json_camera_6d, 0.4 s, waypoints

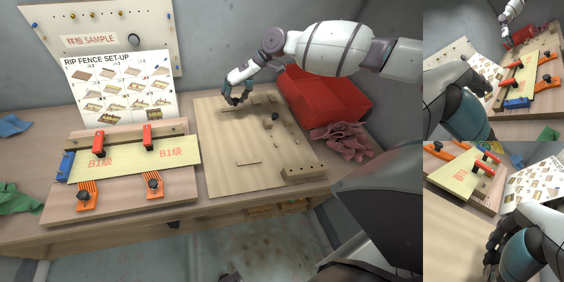R 106 -177 785, 0 59 81, -100 6 -4, 24, tips 22 36 153, 34 80 154, 9 81 154. L -710 94 443, 26 37 89, -71 70 -9, 119, tips 21 14 152, 30 -130 154, 6 -130 154. Base. Head -27 54. Camera 654, 0 -59 -81
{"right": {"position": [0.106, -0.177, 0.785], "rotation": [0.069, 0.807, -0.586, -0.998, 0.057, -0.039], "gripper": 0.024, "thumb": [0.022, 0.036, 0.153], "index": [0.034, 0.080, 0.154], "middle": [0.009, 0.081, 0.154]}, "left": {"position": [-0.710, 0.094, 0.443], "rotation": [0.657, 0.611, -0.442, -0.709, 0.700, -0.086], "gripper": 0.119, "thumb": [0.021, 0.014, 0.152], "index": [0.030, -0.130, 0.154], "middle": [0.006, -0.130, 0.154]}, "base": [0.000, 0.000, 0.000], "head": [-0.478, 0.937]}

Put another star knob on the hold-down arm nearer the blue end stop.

{"right": {"position": [-0.046, -0.151, 0.739], "rotation": [0.221, 0.786, -0.578, -0.975, 0.174, -0.137], "gripper": 0.009, "thumb": [0.023, 0.047, 0.150], "index": [0.033, 0.074, 0.152], "middle": [0.009, 0.075, 0.152]}, "left": {"position": [-0.711, 0.094, 0.443], "rotation": [0.657, 0.610, -0.442, -0.708, 0.701, -0.086], "gripper": 0.119, "thumb": [0.021, 0.014, 0.152], "index": [0.030, -0.130, 0.154], "middle": [0.006, -0.130, 0.154]}, "base": [0.000, 0.000, 0.000], "head": [-0.477, 0.937]}
